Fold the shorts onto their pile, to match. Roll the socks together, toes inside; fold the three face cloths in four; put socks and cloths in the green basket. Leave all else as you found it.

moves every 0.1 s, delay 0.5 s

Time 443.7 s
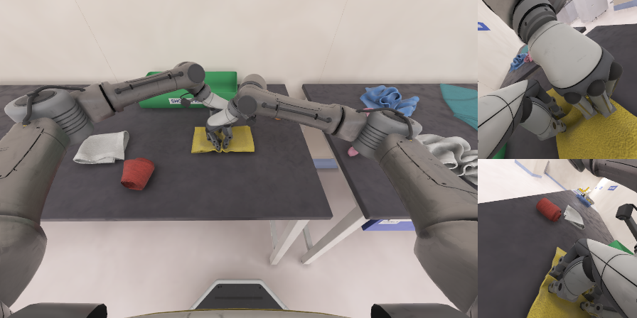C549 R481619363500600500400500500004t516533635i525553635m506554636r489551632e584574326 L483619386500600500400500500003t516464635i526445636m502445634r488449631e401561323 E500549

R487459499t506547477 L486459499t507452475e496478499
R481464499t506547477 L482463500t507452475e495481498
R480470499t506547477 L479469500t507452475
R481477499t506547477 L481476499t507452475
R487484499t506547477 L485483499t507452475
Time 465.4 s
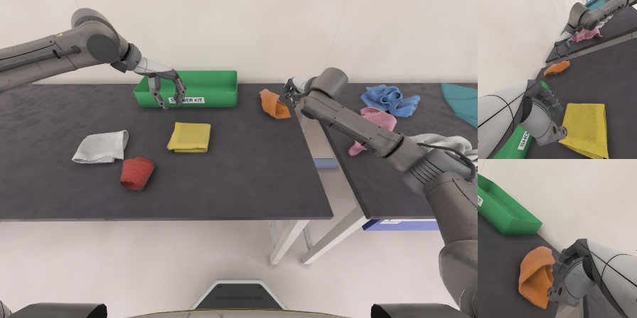C549 R549606415491593535477464591035t514525634i525576635m507576635r489578631e613588306 L444584375500600499422500437029t515472635i524427636m506426635r489425631e365542295 E500549

hold
Re500494501
Re507481502
Re513467504
Re514461505
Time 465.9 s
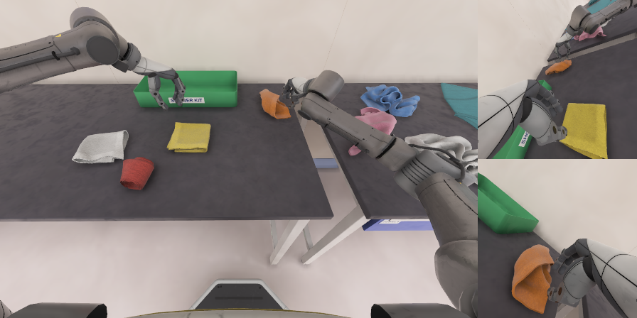C549 R550608419492593536480463591035t514525634i525576635m507576635r489578631e611590307 L444583375500600499424500435029t515472635i524427636m506426635r489425631e365542295 E500549

Re511458506
Re508458505
Re504459506
Re500462507
Re498464506 L500499499
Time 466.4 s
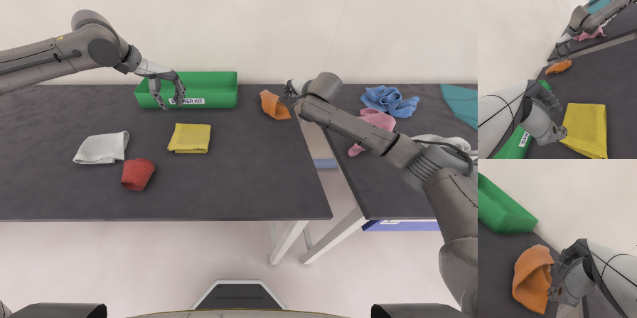C549 R550609419492593537480463591035t514525634i525576635m507576635r489578631e613584308 L444584375500600499424500435029t515472635i524427636m506426635r489425631e365543295 E500549

Re495464507
Re493466507 Le502500502
Re492468506
Re492474505
hold
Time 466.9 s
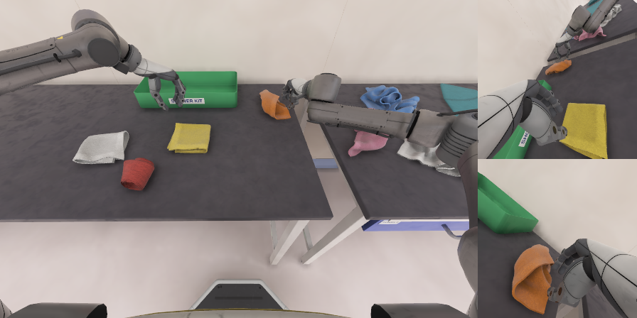C549 R550609419493593537481463591035t514525634i525576635m507576635r489578631e618563310 L444584375500600499424500435029t515472635i524427636m506426635r489425631e365543295 E500549

R500500499
hold
hold
R500500499
R500507499
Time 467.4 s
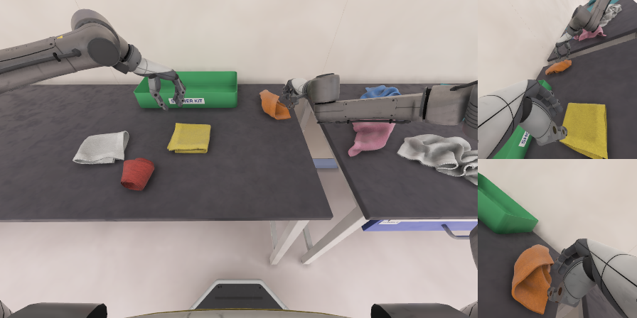C549 R550609419492593537481462591035t514525634i525576635m507576635r489578631e615546312 L444584375500600499424500435029t515472635i524427636m506426635r489425631e365542294 E500549

R500516499e497512503
R500521499e496516504
R500519500
R500511499
hold
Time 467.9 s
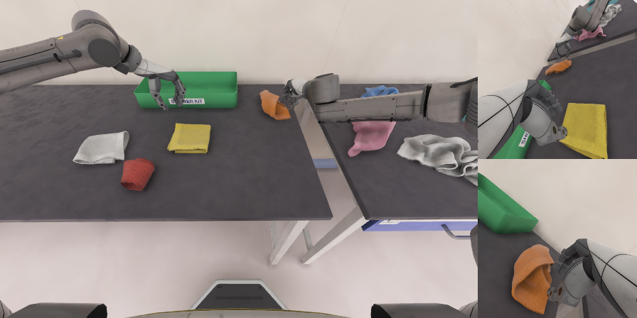C549 R550609419492593536480463591035t514525634i525576635m507576635r489578631e615545313 L444585375500600499424500435029t515472635i524427636m506426635r489425631e365542295 E500549

hold
hold
hold
R500500499
R500501499
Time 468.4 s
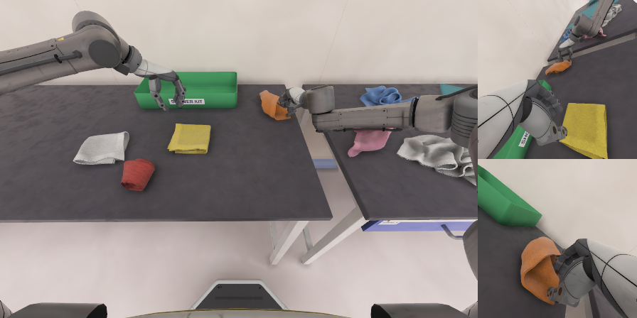C549 R550618419492593536480463591035t514525634i525576635m507576635r489578631e614552314 L444585375500600499424500435029t515472635i524427636m506426635r489425631e365542294 E500549

R500501499
R500501499
R500502499
R500503499t500499501
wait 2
Rt499497501
